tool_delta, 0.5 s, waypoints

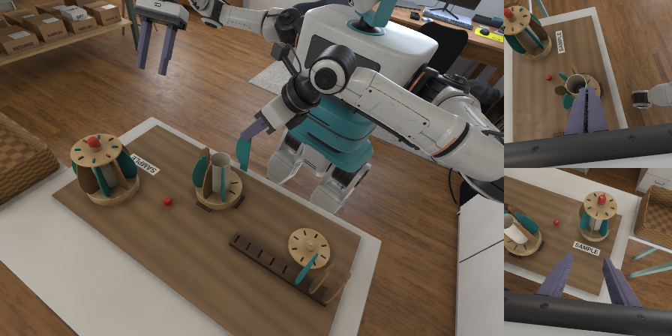R -237 374 675, -19 81 -55, -94 0 33, 56. L 37 402 466, -44 84 31, 58 0 82, 3. Base. Camera 656, 9 75 66, 99 -11 0

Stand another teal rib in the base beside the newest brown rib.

R500500500500500500500 L546505578461501561497 B500500500
